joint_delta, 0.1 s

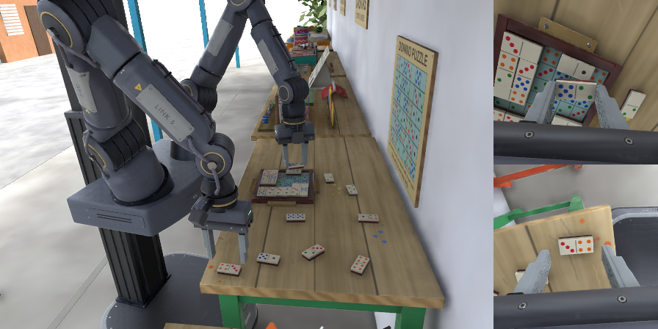R joints 19 25 7 121 -39 37 -75, 370 -290 48, 0 0 -100, -100 -7 0, 61. L joints -12 32 -5 117 -30 38 -29, 400 166 58, 0 0 -100, 87 49 0, 46. Torso joints 396. Base. Camera 660 -826 518, -36 84 -41, 93 36 -8

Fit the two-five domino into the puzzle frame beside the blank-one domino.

R498500500500499500501500 L519510530509473487410490 B500500500
